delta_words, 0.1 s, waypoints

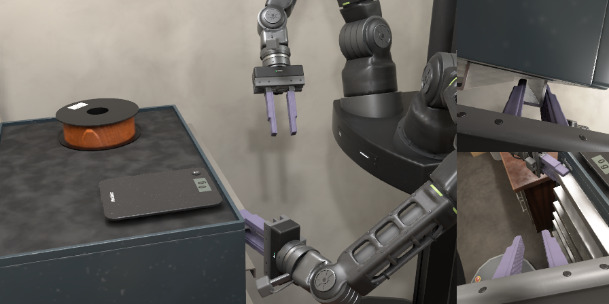R 112 496 1281, 6 77 -64, -99 0 -10, 32. L 16 601 1053, -56 0 83, 0 -100 0, 24. Camera 665, -1 39 92, 100 2 0

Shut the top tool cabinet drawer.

R right 1 tipaway 0 L left 3 down 1 near 1 ccw 1 close 24
